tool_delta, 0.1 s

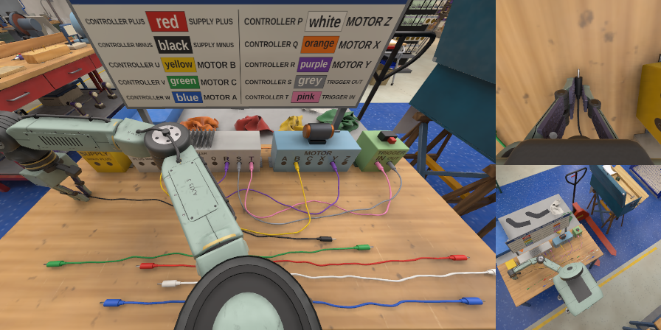R -545 458 308, -3 100 0, 15 0 99, 12. Base. Head 0 46. Camera 477, 0 72 69, 100 0 0

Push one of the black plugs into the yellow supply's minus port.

R496501490500500502488 B500500500 E501500
